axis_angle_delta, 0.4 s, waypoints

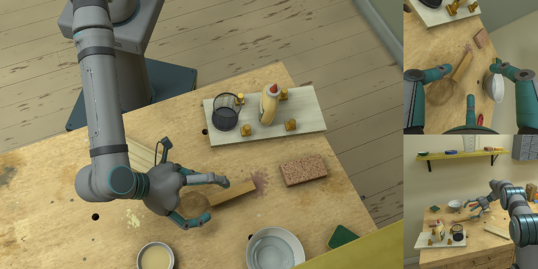R 467 -533 91, 76 29 -57, 59 -67 45, 98, tips 0 -58 179, 51 29 179, -51 30 179. Camera 492 -785 1003, -8 40 -91, 97 25 2

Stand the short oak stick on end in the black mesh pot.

position: 1.0 0.4 -2.1; rotation: -0.17 -0.36 -0.92 0.1; gripper: 6.3; thumb: 0.0 1.9 0.0; index: -1.6 -0.9 0.0; middle: 1.7 -0.9 0.0
